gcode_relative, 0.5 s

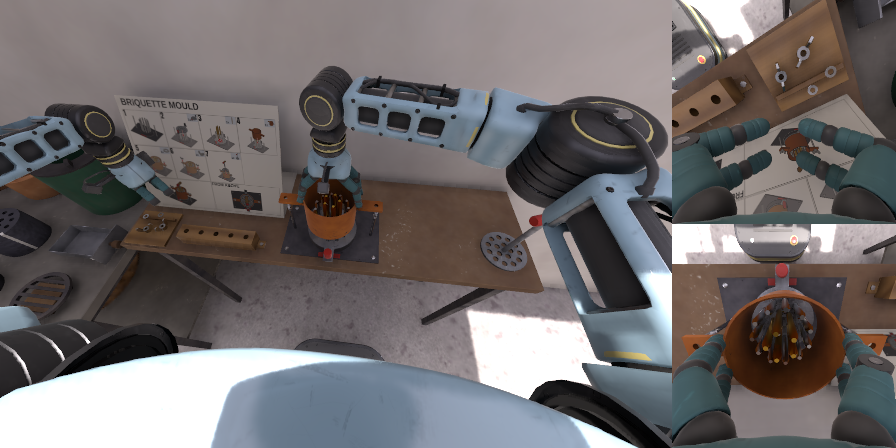R 456 63 965, 0 0 -100, -1 100 0, 112, tips 18 -67 129, 19 67 130, -19 67 130, -19 -67 130. L 450 529 891, 0 -1 -100, 47 88 -1, 24, tips 19 20 109, 19 -20 109, -19 -20 109, -19 20 109. Base. Head 7 57. Camera 124 11 1368, 53 6 -84, 12 -99 0

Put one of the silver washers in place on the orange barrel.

T1 G91 G1 X0.0 Y0.2 Z-0.3 A0.0 B0.0 C0.0 S103.0
T1 M100 (index) 0.0 -0.9 0.0
T1 M100 (ring) 0.0 -0.9 0.0
T2 G91 G1 X-1.4 Y56.0 Z-43.8 A-0.2 B0.1 C8.9 S23.4
